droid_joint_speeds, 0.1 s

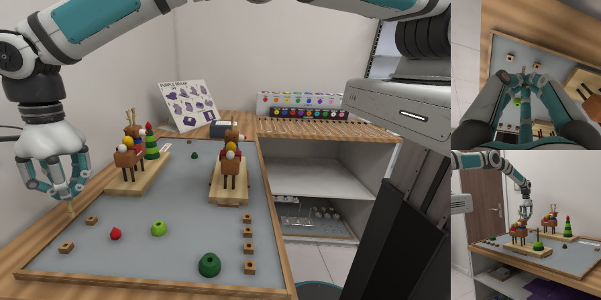R joints -10 72 45 0 63 136, 780 125 997, 0 0 -100, -59 -81 0, 6, tips 0 -12 146, 9 -3 147, 7 9 146, -6 8 146, -13 -4 146. Torso joints 860. Base. Camera 441 468 1249, 4 -92 -39, -100 -6 3

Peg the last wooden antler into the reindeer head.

[0.24, -0.64, 0.94, 0.01, -0.26, -0.21, 1.00, 0.000, 0.000, 0.000, 0.000, 0.000, 0.000, 0.000, 0.000, 0.000, 0.000, 0.000, 0.000, 0.000, 0.000, 0.000, -0.001, 0.000, 0.000, 0.00]
